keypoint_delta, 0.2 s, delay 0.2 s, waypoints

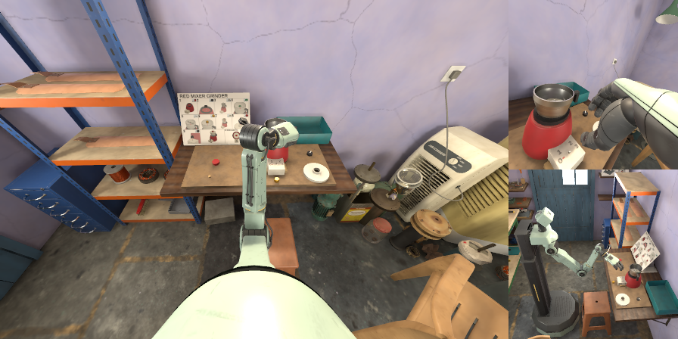R 112 434 579, 8 87 49, 84 -32 44, 47, tips 19 22 149, 30 91 150, 8 85 150, -14 49 79. Base. Head 0 46. Camera 665, 0 72 69, 100 0 0

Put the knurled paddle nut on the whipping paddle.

R495562489517508470501529444t501511499i500492500m500495499r500500498 B500500500 E499500
